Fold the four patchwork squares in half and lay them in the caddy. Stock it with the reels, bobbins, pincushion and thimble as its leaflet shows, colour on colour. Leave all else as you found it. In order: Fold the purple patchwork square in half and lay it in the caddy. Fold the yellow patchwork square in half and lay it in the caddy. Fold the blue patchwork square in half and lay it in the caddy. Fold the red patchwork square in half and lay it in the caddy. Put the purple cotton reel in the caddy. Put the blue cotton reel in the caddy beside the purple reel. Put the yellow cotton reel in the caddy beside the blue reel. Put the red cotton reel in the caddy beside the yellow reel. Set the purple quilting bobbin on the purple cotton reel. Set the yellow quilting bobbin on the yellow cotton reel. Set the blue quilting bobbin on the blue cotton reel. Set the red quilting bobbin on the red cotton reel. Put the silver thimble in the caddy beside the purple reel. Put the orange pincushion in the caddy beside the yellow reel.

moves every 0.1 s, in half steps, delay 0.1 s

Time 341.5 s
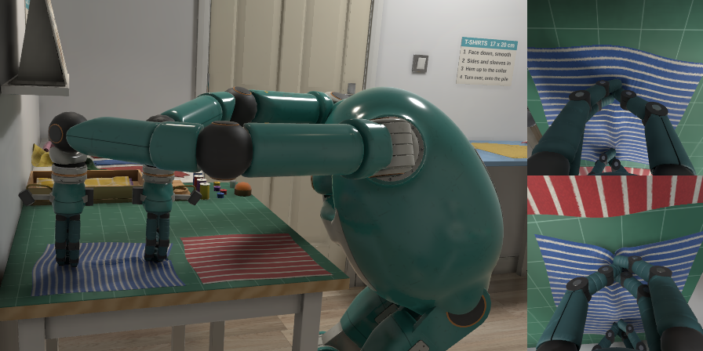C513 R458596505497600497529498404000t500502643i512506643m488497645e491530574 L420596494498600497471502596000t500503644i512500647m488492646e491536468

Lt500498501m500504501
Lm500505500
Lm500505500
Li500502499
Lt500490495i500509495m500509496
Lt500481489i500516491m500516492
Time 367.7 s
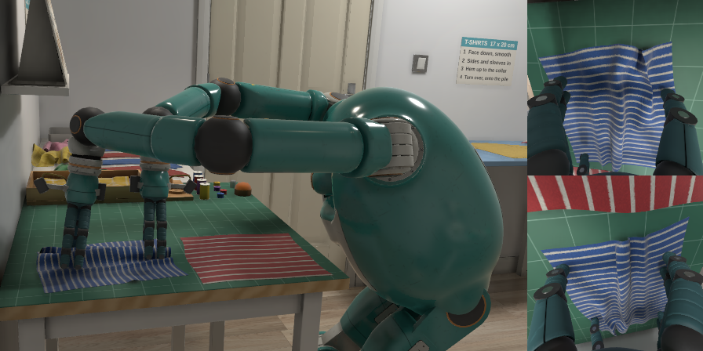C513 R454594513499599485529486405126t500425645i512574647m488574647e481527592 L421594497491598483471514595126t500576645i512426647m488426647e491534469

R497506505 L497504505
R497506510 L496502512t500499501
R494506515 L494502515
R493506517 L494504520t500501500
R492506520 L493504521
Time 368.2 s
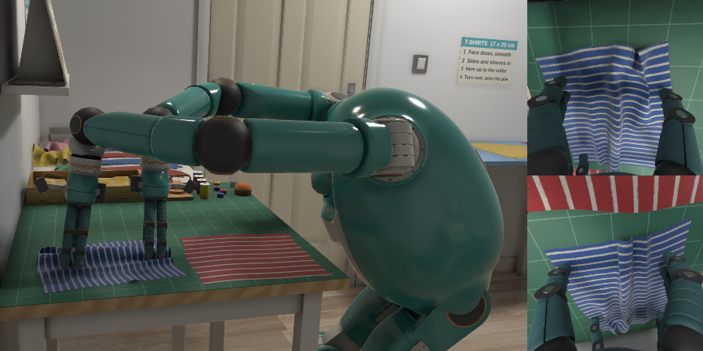C513 R454594515498599486529487405126t500428647i512574647m488574647e480526593 L421594499491598484471513595126t500573647i512426647m488426647e490535471

R491508522t500496499 L492504523t500503499
R493508521t500495498 L492504523t500504498
R493508521t500494498 L492504523t500504498
R491508522t500493497 L493504521t500504498
R491508522e494498524 L492502523t500504498
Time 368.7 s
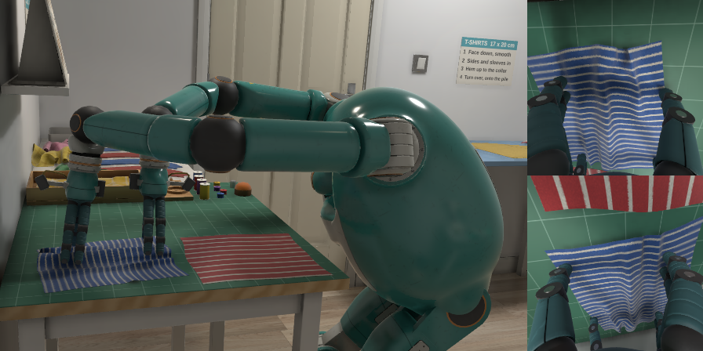C513 R453594519498599486529487405126t500428647i512574647m488574647e479526597 L419594504491598484471513595126t500574646i512426647m488426647e488535475

R491506522t500494497e495494522 L492502520
R492506523 L493502521t500503499
R493506517t500496498 L494502520
R495502513 L495502513t500501500
R498502508t500499500 L496500507t500499501
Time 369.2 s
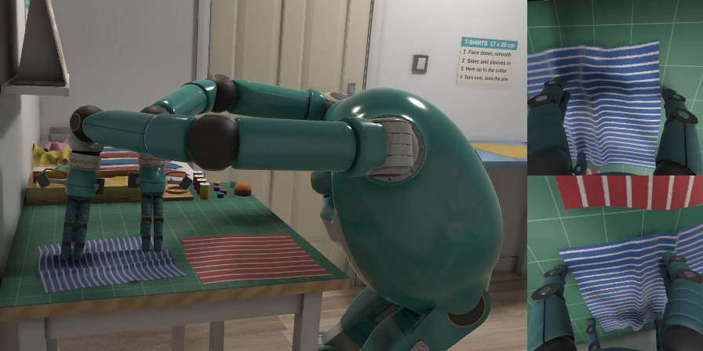C513 R450594525499599486529487405126t500422644i512574647m488574647e477525603 L417594510491598483471514595126t500578644i512426647m488426647e486535480

Rt500501501 Lt500498501
hold
Rt500502501 Lt500498500
Rt500507501i500496500m500496500 Lt500494500i500505500m500504500
R500500500t500515501i500488500m500488500 L501500498t500487500i500512500m500512500
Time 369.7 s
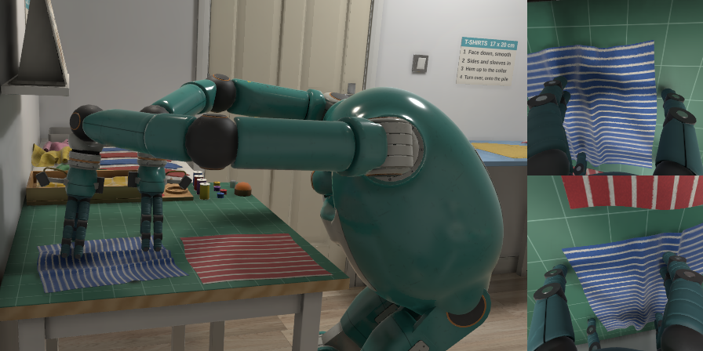C513 R450594525499599486529487405126t500422644i512573647m488573647e477525603 L417594510491598483471514595126t500575645i512427647m488427647e486535481

R499496497m500488500 L502496496499500502500t500487501m500512500
R501494494500500500500t500514501i500490499m500489499 L500492496501500503500t500488500i500510499m500511499
R501490494t500510501i500490500m500489500 L500490496t500492500i500510499m500511499
R503488495502498501500t500507500i500489500m500488500 L504488497504498502500t500494500i500511500m500511500
R503488495504498502500t500506500i500488500m500488500 L505488496t500495500i500512500m500512500
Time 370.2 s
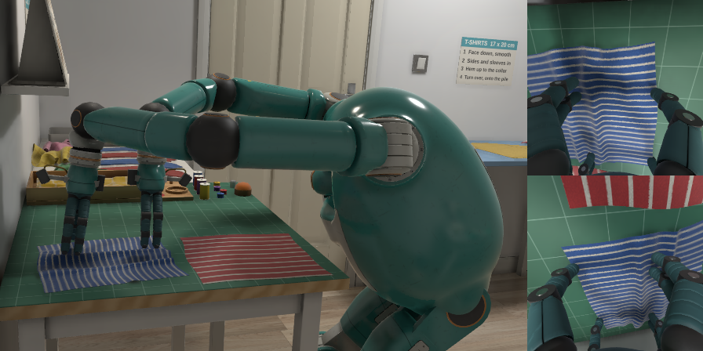C513 R450592525498599487529488405096t500441646i512555647m488553647e478524602 L417592510489598484471512595095t500558646i512445646m488447646e487534478

R503492495504498502500t500506500i500489500m500488500 L503492490502498501500t500494500i500512500m500513500
R502494492t500507500i500489500m500488500 L503494490504498502500t500493500i500512500m500512500
R503494490502498501500t500508500i500488500m500488500 L502496492t500492500i500512500m500512500
R504494488503498499500t500509500i500488500m500489500 L503496490503498499500t500491500i500512500m500510500
R504496488503498499500t500510500i500495500m500495500 L505496487503496499500t500491500i500505500m500505500
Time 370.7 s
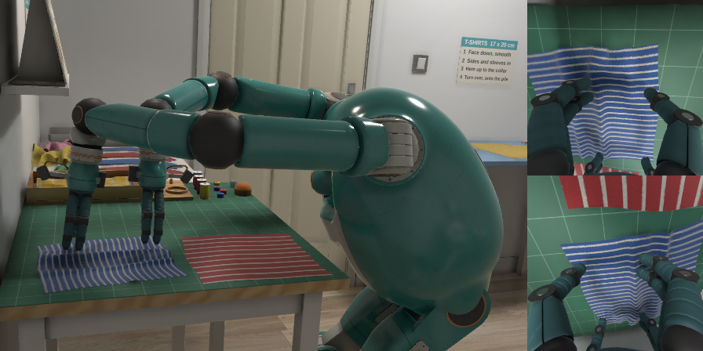C513 R451590522498599489531490405068t500452646i512537647m488536647e479523598 L418590507489598487469509595067t500548646i512463647m488464647e488533475

R505498487503498499500t500510500i500495500m500496500 L503498486503496499500t500491500i500505500m500504500
R506498485504496502500t500509500 L503498486503498499500t500491500
R506498485t500502500m500497500 L504498484504498497500t500498500i500503500m500503500
R505498487503498499500t500509498i500490498m500491498 L504498484504498497500t500490498i500510498m500509498
R505498487503498499500t500502500i500499500m500499500 L501498485504498497500t500495500i500501500m500501500
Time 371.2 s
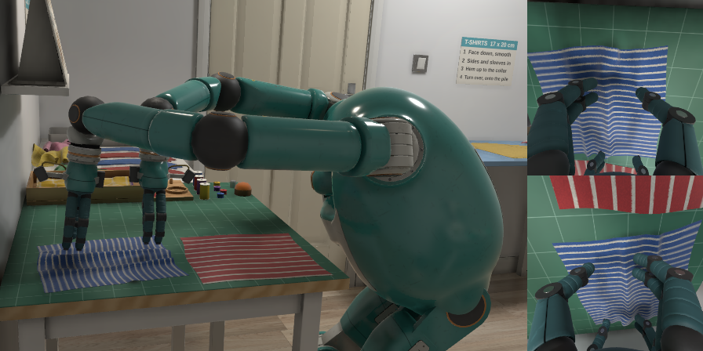C513 R453590519498600492534493406051t500463645i512531647m488530646e481524593 L419589503490599489466507594051t500537645i512470646m488470646e490533472

R505500487503498499500t500509499i500494499m500496499 L503500486504498497500t500499500
R505500487503498499500t500501501i500504501m500504501 L503500486502496496500t500500501i500496501m500496501
R504500488502498501500 L502500488501496498500t500499500
R504500488502496501500 L500500491503498499500
R503502490 L500502491504498497500
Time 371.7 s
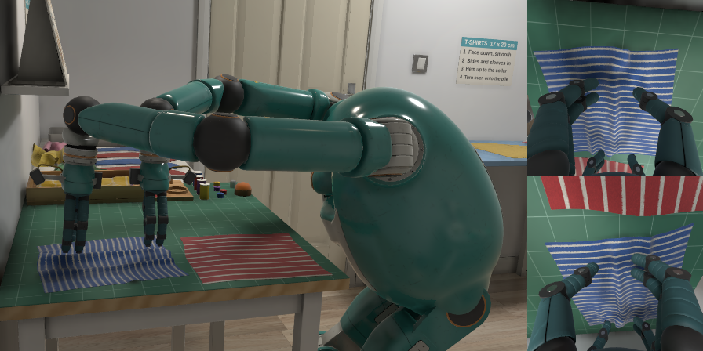C513 R454590515498600494536495407047t500467646i512532647m488531647e483524588 L420589500493599492464505593048t500534645i512469647m488469647e491534470

R503504490502498501500 L500504491504498497500
R502506492502498501500 L500506491504498497500
R502508492503498499500 L500508491504498497500
R502510492504498500500 L500510491504498497500
R502510492 L500510491505496496500
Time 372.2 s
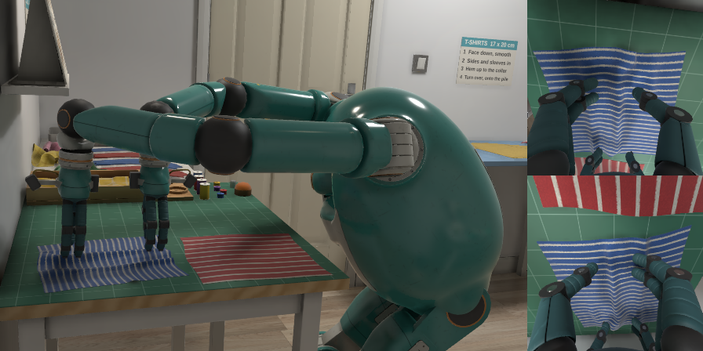C513 R455591513499600496538497407048t500467646i512532647m488531647e485526585 L420591498495600495462503593048t500533645i512469647m488468647e491534469

R501508494502498501500 L500508491
R503508495 L500508496504498497500
R502508496502498501500 L500508496
L499506497501500498500
hold
